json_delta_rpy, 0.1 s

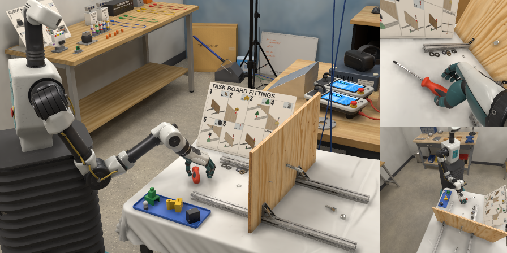R 553 -221 781, 4 17 -98, 97 -24 0, 56, tips 15 11 124, 21 82 125, 4 83 126, -12 83 122, -28 85 109. Base. Camera -103 -1890 1853, 32 84 -44, 93 -37 -3

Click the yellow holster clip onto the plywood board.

{"arm": {"position": {"x": 0.0, "y": -0.1, "z": 12.9}, "grip": 0.59}}
